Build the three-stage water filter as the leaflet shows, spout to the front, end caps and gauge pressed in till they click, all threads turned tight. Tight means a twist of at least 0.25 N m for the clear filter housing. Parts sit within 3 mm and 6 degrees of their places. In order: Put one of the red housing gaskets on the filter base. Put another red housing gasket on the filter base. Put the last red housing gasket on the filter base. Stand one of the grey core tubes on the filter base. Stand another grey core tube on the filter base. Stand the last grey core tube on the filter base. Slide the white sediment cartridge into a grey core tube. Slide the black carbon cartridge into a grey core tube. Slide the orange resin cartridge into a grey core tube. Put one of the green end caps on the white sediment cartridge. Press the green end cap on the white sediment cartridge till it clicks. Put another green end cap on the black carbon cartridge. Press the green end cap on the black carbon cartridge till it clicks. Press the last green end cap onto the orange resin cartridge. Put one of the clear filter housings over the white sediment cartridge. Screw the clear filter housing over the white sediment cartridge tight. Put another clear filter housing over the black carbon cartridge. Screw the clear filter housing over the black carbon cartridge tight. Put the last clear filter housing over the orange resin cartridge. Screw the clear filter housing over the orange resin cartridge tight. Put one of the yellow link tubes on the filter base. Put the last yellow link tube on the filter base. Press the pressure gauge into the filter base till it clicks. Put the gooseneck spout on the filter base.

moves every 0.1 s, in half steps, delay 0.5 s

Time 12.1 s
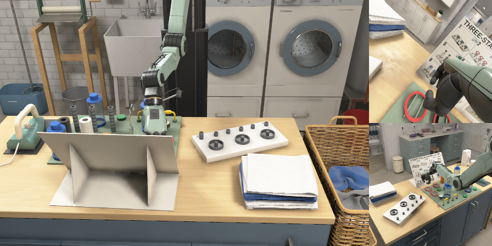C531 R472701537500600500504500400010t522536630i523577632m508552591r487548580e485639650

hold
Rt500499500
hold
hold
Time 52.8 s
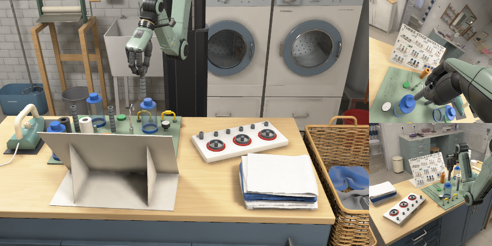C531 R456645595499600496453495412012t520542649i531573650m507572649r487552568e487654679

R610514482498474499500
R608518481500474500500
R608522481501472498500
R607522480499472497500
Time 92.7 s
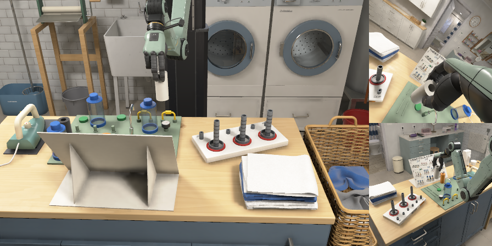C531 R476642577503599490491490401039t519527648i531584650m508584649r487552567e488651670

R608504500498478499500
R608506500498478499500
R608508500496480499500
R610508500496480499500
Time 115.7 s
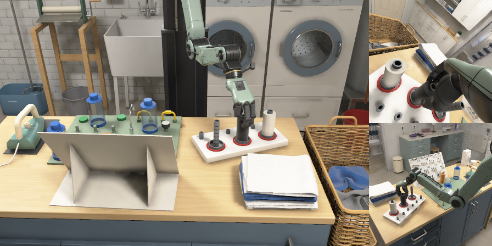C531 R552686563500600499527499404044t520522649i531586650m508586650r487551568e513650670

R500474500t500497500i500503500m500504500r500499503
R496458499t500495500i500505500m500505500
R480454495500504500500
R459458490500508500500m500502500
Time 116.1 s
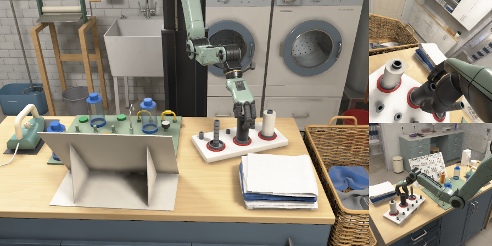C531 R552686563500600499526499404062t519515649i531597650m508596650r487550575e513650670

R429474484500512500500
R405488480502514501500
R397494479502516501500
R397498479500518500500
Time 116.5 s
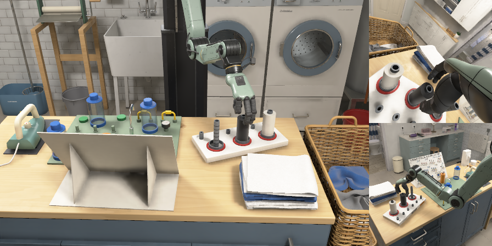C531 R552680562500600499526499403070t519512649i531600650m508600650r487548579e513649669

R397500481500518500500
R395500484500516500500
R393500484499516502500
R393502484499518502500
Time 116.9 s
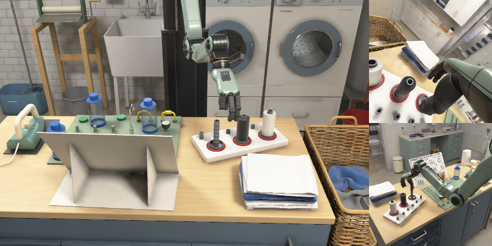C531 R535674559500600499517499401072t519510649i531601650m508601650r487548579e509649667

R395502486500518500500
R395502486500516500500
R396502487499516502500
R395502486499518502500
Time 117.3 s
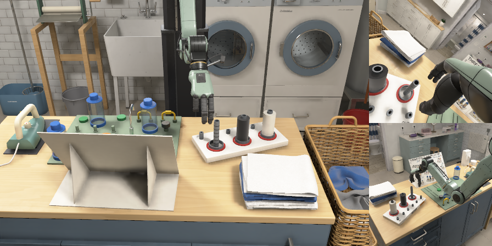C531 R512674555500600499504499400072t519510649i531602650m508601650r487548579e502649665

R395504486499518502500
R395504486499516502500
R395504486500516500500
R395502484500518500500
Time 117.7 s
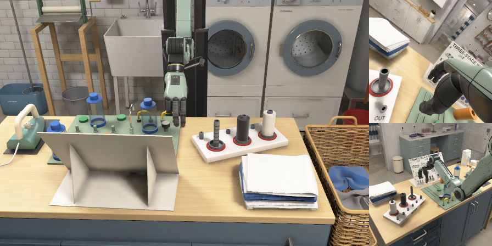C531 R488675552501600499491500400072t519510649i531602650m508601650r487548579e495648663

R396502487499518502500
R396502487499518502500
R395500484499518502500
R395502484499518502500
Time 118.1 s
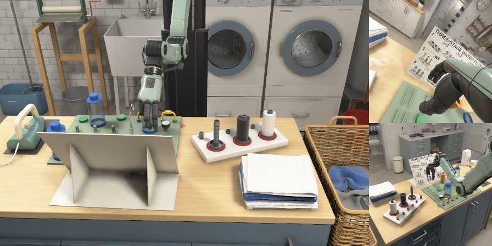C531 R465676549500600499478500402072t519510649i531602650m508601650r487548579e487645660

R399506486499516502500
R413514488499514502500
R446524492499510502500
R476530496
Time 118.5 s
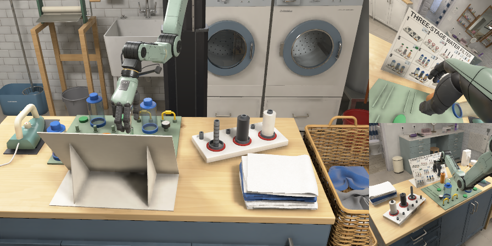C531 R442677546501600500465500406072t519510649i531602650m508601650r487548579e478640654

R496518499
hold
hold
hold
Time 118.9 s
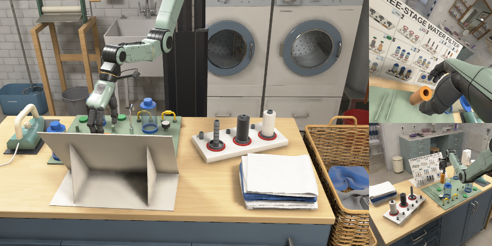C531 R421679543501600500455501411072t519510649i531602650m508601650r487548579e469633649

hold
hold
hold
R501500498
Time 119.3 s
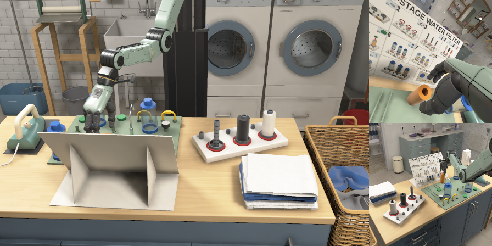C531 R419682543500600500454500411072t519510649i531602650m508601650r487548579e468632648

R501500498
hold
hold
R502512501t500502500i500499500m500498500
R502522501t500505500i500496500m500495500
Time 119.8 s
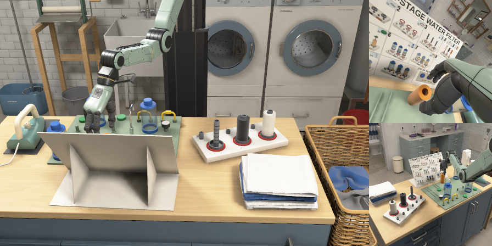C531 R419682543500600500454500411072t519510649i531602650m508601650r487548579e468632648

R502530501m500495500
R501528498t500504500i500496500m500495500
R500528500t500504500i500495500m500495500
R500522500i500495500m500495500
R500514500t500504500i500495500m500495500
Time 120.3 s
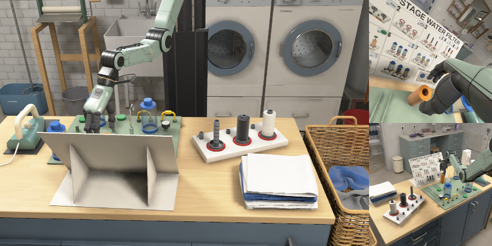C531 R420683542500600500454500411072t519511649i531601650m508601650r487548579e468632648

Rt500504500i500494500m500495500
Rt500504500i500494500m500495500
Rt500504500i500494500m500495500
Rt500504500i500494500m500495500
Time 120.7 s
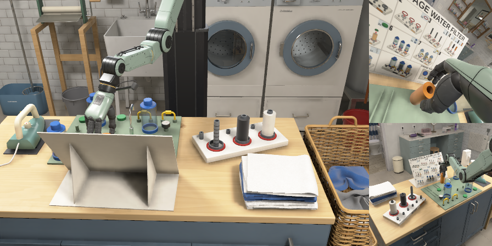C531 R420689542500600500454500411060t520516649i531596650m508594650r487548579e468632648

Rt500505500i500494500m500495500
Rt500501500i500498500m500499500
R501500503t500508499i500496499m500497499r500500499
Rt501515497i499493498m500494498r500500497
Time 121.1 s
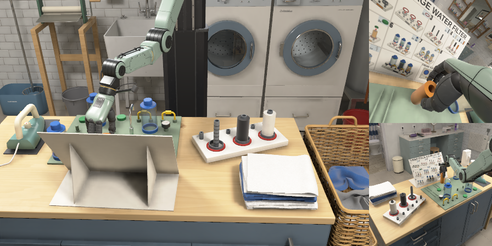C531 R420691542500600500454500411048t520521649i531588650m508588650r487548579e468632648

Rt501520496i499491498m500492497r500500496
Rt501518496i499491498r500500496
R500500500t501519496i499489498m500490497r500500497
R500496500r500500497
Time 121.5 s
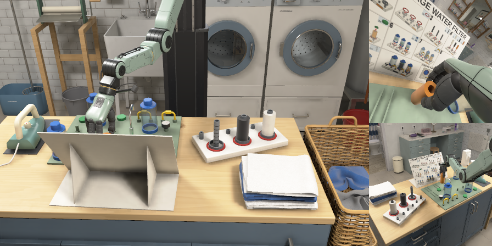C531 R420691542500600500454500411042t520523649i531584651m508584650r487548579e468632648

R506478500r500501497
R518458502498498499500
R549452506498492499500r500501497
R578458515496486499500
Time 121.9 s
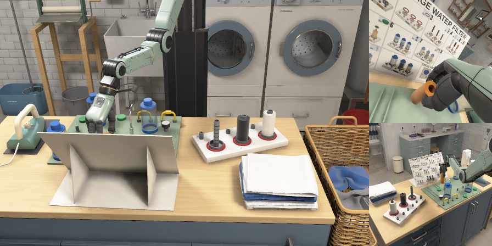C531 R420691542500600500454500411039t520525649i531583650m508584650r487548575e468633649

R592462515496482499500r500501497
R598466515496482499500
R598466515496482499500
R598468517496482499500i498490497r500501499
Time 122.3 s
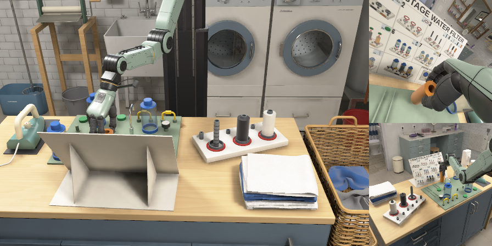C531 R423685543500600499455499411039t520525649i532582650m508584650r487549571e469634649

R598466515496482499500
R600464516496482499500
R598464515496482499500
R598466515496482499500
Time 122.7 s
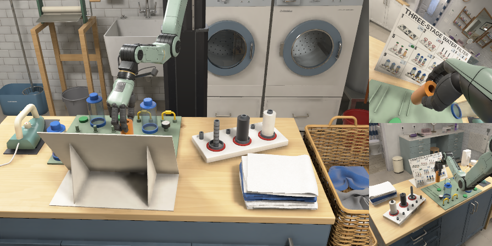C531 R443677546500600495467496406039t520525649i532582650m508584650r487550568e477641656

R598466515496482501500
R598466515496482501500
R600468518496482499500
R598468515496482499500
